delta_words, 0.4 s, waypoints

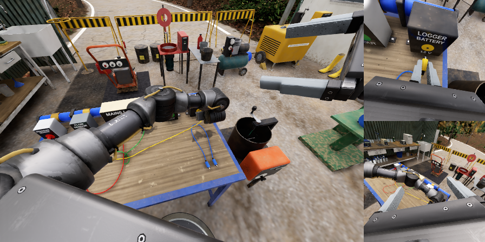R 167 89 227, -72 28 64, 52 -39 76, 110. L 119 564 554, -13 72 68, 98 0 19, 13. Base. Head 16 48. Camera 635, 0 74 67, 100 0 0

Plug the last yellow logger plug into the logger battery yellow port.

R right 0 L right 5 down 11 away 15 ccw 3 close 13 B500500500
